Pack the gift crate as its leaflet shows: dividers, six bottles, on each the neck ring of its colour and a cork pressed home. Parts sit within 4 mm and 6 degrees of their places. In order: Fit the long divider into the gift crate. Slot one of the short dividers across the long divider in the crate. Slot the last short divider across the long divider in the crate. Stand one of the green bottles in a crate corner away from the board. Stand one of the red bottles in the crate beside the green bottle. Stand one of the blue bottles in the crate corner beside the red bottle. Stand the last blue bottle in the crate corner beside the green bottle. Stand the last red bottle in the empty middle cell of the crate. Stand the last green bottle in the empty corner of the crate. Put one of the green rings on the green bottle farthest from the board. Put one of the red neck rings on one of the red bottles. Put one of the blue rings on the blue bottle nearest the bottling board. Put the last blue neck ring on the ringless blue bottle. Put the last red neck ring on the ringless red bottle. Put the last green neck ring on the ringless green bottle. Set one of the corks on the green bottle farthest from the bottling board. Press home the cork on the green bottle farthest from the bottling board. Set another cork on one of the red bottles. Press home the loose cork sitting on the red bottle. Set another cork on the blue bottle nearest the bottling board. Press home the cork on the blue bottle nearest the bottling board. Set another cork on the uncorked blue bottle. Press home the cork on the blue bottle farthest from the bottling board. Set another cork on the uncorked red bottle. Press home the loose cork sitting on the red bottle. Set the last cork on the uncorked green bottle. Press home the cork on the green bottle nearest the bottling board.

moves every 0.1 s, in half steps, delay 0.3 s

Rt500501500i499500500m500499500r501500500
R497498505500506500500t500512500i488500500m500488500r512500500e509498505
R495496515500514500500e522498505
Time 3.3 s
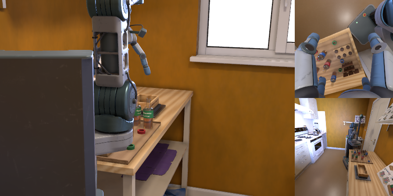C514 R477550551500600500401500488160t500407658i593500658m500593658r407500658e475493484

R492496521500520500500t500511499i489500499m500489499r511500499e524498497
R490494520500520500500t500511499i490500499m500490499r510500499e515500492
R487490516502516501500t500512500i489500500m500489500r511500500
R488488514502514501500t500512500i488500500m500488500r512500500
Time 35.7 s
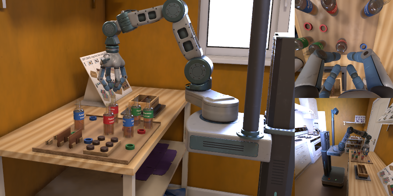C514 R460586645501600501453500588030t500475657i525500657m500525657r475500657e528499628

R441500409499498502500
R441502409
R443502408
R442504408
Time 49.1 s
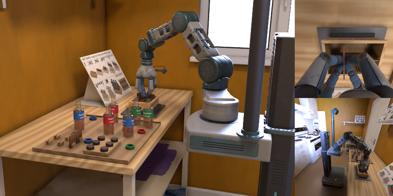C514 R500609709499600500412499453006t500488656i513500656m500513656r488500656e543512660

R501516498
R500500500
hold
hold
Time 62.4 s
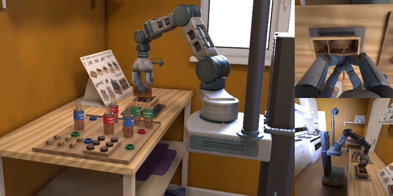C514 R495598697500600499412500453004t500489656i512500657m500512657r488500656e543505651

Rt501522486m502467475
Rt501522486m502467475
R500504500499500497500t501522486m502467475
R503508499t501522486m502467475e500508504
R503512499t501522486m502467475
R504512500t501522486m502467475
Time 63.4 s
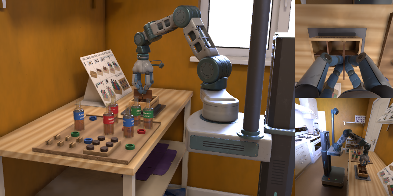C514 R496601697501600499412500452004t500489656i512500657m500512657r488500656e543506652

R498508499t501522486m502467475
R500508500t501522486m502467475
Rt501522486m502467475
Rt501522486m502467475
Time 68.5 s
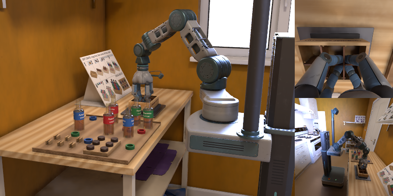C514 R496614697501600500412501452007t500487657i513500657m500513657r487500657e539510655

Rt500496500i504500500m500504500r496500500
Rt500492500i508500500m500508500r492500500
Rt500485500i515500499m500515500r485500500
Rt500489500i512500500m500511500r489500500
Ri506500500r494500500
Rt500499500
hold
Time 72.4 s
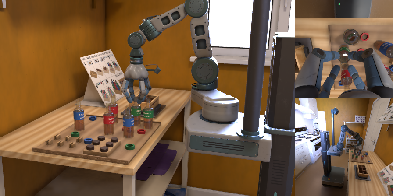C514 R489596637500600500412500453038t500472657i528500657m500528657r472500657e550494626

hold
Rt500504500i495500500
Rt500504500i495500500m500495500r504500500
Rt500504500i495500500m500495500
Rt500504500i495500500m500495500r504500500
Rt500504500i495500500m500495500r504500500
Rt500504500i500500499m500498500r504500500
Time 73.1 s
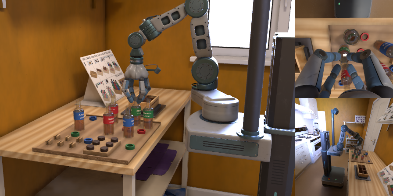C514 R489596637500600500412500453028t500477657i522500657m500523657r476500657e550494626

Rt500504501i501500500m500501500r504500501
Rt500502499i494500498m500495498r503500499
Rt500505496i486500494m500487494r509500495
Rt500507495i484500492m500484492r511500493
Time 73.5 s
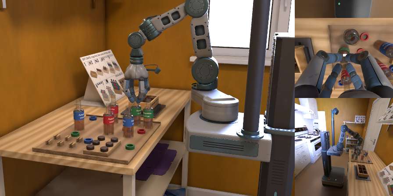C514 R489596637500600500412500453019t500481657i519500658m500519658r480500657e550494626

R499490502i486500493m500486493e508504506
R500472504
R503456524i486500493m500486493r512500494
R503448551i487500494m500487494r511500495
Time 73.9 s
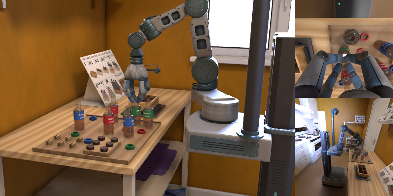C514 R489596637500600500412500453017t500482656i518500657m500518657r482500657e550494626

R506452577t500508497i485500493m500485493r513500494
R508460594t500509496i483500492m500483492r514500493
R508468598t500510495i481500490m500481490r516500491
R507472600
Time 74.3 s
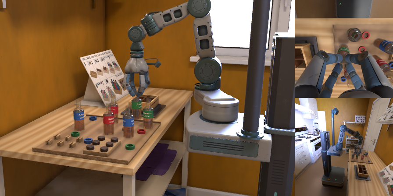C514 R489590640500600500412500453017t500482656i517500657m500518657r482500656e554494627

R509474601
R509476601
R507478600
R507478602
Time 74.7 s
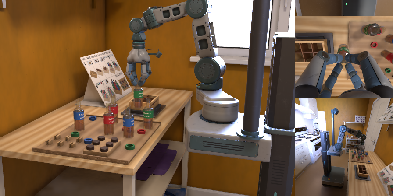C514 R491581663500600499412500453016t500483656i517500657m500518657r482500656e553495632

R507478602
R507480602
R507482600
R509486601
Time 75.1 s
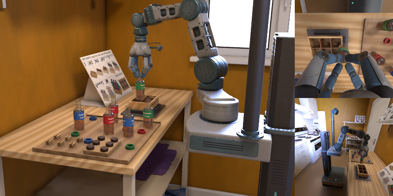C514 R493576684500600499412500453016t500483656i517500657m500518657r482500656e548498641

R508498594
R506512577
R501522550
R500528522
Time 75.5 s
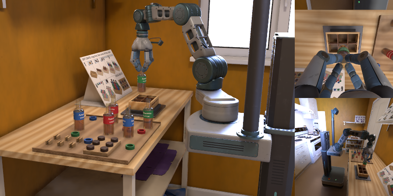C514 R495573706500600499412500453016t500483656i517500657m500518657r482500656e542505652

R499524506i481501490m501481490r515501492
hold
R498502499
hold
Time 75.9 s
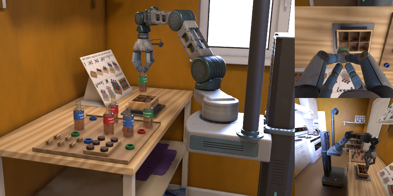C514 R495577718500600499412500453016t500483656i517500657m500518657r482500656e539511660

hold
hold
R501498498t500509496i481501490m501481489r515501492
R500500496i481501490m501481489r515501492
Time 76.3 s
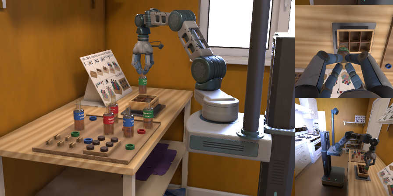C514 R495579718500600500412500453016t500483656i517500657m500518657r482500656e539511660

R497504492i481501489m501481489r515501492
R497506492i481501490m501481490r515501492e506502501
R499508497i481501490m501482490r515501492
R502510501i481501490m501482490r515501492
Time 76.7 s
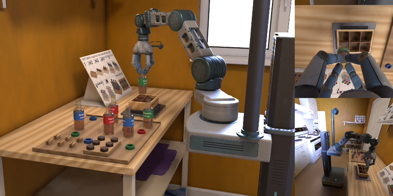C514 R495579717500600500412500453016t500483657i517500657m500518657r482500656e539510660

R500512500i481501490m501481490r515501492
R499510497i481501490m501481490r515501492
R501508498i481501490m501481490r515501492
R500510500i481501490m501481490r515501492
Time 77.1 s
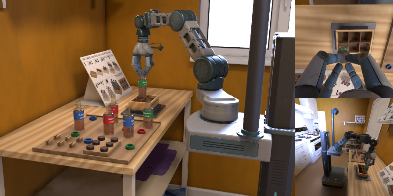C514 R495581717500600500412500453016t500483657i517500657m500518657r482500656e540511660

R500510500i481501490m501481490r515501492
R500510500i481501490m501481490r515501492
R500510500i481502490m501481490r515502492
R500510500i481502490m501481490r515502492
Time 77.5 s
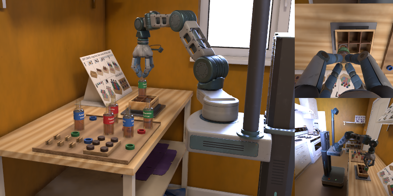C514 R495584716500600500412500453016t500483657i517500657m500518657r482500656e540511660

R500510500i481502490m501481490r515502492
R501510498i481502490m501481490r515502492
R501510498i481502490m501481490r515502492
R500510500i481502490m501481490r515502493
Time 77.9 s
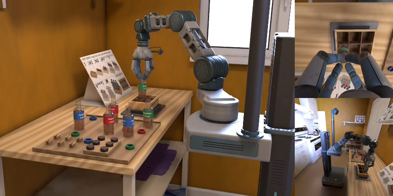C514 R495586717500600500412500453016t500483657i517500657m500518657r482500656e540511661

R500510500i481502490m501481490r515502493
R500510500i481502490m501481490r515502492
R500510500i481502490m501481490r515502492
R500510500i481502490m501481490r515502492
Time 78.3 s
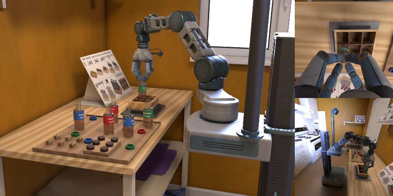C514 R495589716500600500412500453016t500483657i517500657m500518657r482500656e540512661

R501510498i481502490m501481490r515502492
R501510498i481502490m501481490r515502492
R500508500i481502490m501481490r515502492
R500508500i481502490m501481490r515502492
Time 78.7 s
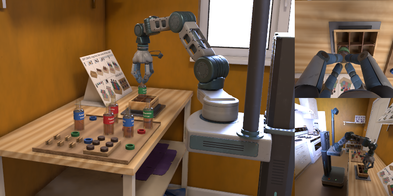C514 R495591717500600500412500453016t500483657i517500657m500518657r482500656e539512661

R500510500i481502490m501481490r515502492
R500508500i481502490m501481489r515502492
Ri481502490m502481490r515502492
Ri481502490m502481490r515502492
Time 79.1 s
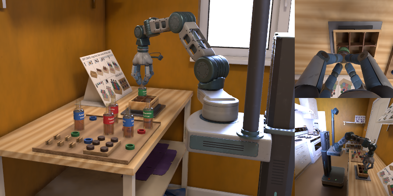C514 R495593716500600500412500453016t500483657i517500657m500518657r482500656e539513661

Ri482502490m502481490r515502492
R500498500i482502490m502481490r515502492
Ri481502490m502481490r515502492
Ri481502490m502481490r515502492
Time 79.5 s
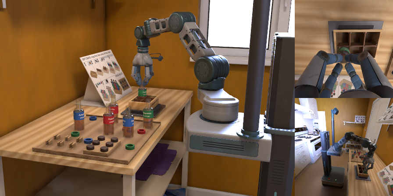C514 R495594717500600500412500453016t500483657i517500657m500517657r482500656e539513662

Ri482502490m502481490r515502492
Ri482502490m502481490r515502492
R500500500t500505498i490501495m501489495r509501496
Rt500501500i499500500m500499500r501500500
